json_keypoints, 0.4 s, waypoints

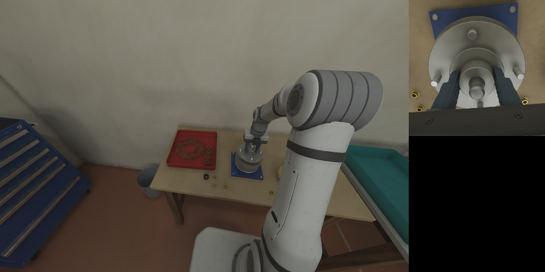R 549 0 147, 1 0 -100, 3 -100 0, 44. Base. Head 10 42. Camera 6 165 703, 73 13 -67, 18 -98 0
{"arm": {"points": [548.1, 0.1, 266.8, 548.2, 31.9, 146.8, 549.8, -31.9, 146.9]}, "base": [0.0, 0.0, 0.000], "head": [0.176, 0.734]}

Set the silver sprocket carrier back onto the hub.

{"arm": {"points": [548.8, -0.2, 254.8, 548.3, 26.9, 134.9, 549.7, -26.8, 134.8]}, "base": [-0.1, 0.0, 0.000], "head": [0.174, 0.732]}
